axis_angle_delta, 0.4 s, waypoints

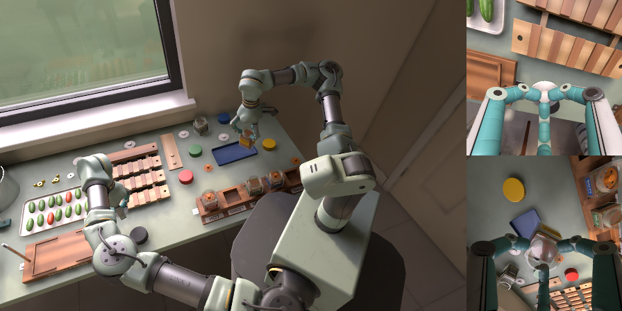R 401 -334 164, 0 -1 -100, 7 100 -1, 45, tips 0 -32 135, 25 15 133, -26 14 133. L 638 154 85, 0 0 -100, 10 -99 0, 12, tips 0 15 132, 12 -7 132, -12 -7 132. Base. Camera 73 360 929, 32 -56 -76, -86 -50 1

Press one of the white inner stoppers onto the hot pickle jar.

right position: -3.3 13.6 1.6; rotation: 0.01 0.01 1.00 31.2; gripper: 3.0; thumb: 0.0 1.8 -1.1; index: -1.5 -0.9 -0.7; middle: 1.6 -1.1 -0.9
left position: 0.0 0.0 0.0; gripper: 0.0; thumb: 0.0 -0.4 -0.2; index: -0.6 0.3 -0.4; middle: 0.6 0.3 -0.4
base: 0.0 0.0 0.0
